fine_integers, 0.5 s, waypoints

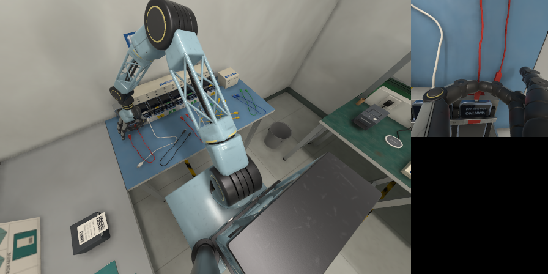R 710 212 851, -5 16 -99, -4 99 16, 0, tips 0 -12 159, 30 94 177, 0 7 161, -30 94 176. Base. Camera -3 164 1631, 44 -31 -85, -57 -82 0
71000,21243,85133,658,-30839,-2459,0,0,-1151,15880,3034,9447,17657,0,696,16077,-3035,9445,17607,0,0,0

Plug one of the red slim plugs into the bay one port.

72056,21265,85364,658,-30864,-2460,0,0,424,14775,3034,9436,17665,0,-1701,14366,-3034,9410,17622,2,-1,2
